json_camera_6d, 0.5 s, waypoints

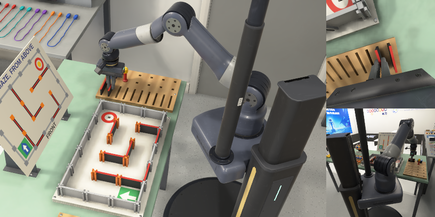R -225 -99 1751, -7 73 68, -98 -19 11, 7. Base. Camera 1168, 7 -73 -68
{"arm": {"position": [-0.225, -0.099, 1.751], "rotation": [-0.208, 0.661, -0.721, -0.976, -0.189, 0.108], "gripper": 0.007}, "base": [0.000, 0.000, 0.000]}

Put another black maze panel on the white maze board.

{"arm": {"position": [-0.224, -0.112, 1.736], "rotation": [-0.214, 0.655, -0.725, -0.975, -0.192, 0.114], "gripper": 0.000}, "base": [0.000, 0.000, 0.000]}
